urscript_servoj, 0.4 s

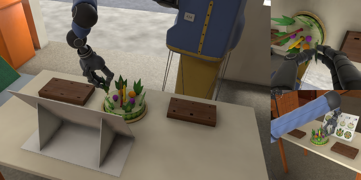R joints 119 29 -130 88 -69 48 -143, 783 -203 928, -34 19 -92, 24 -93 -27, 0, tips 0 -12 176, 15 10 178, -15 10 177. Torso joints 566. Base. Camera 1451 360 1542, -69 -41 -60, -52 85 2
servoj([2.0805, 0.5031, -2.2657, 1.5299, -1.2122, 0.8439, -2.4977])
rq_move(255)
set_thumb([0.000, -0.012, 0.176])
set_index([0.015, 0.010, 0.178])
set_middle([-0.015, 0.010, 0.177])
set_torso([0.566])
set_base([0.000, 0.000, 0.0000])

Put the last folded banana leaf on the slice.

servoj([2.0682, 0.5015, -2.2620, 1.5275, -1.2049, 0.8437, -2.4967])
set_thumb([0.000, 0.010, 0.165])
set_index([0.015, -0.009, 0.169])
set_middle([-0.015, -0.007, 0.170])
set_base([0.000, 0.000, 0.0004])
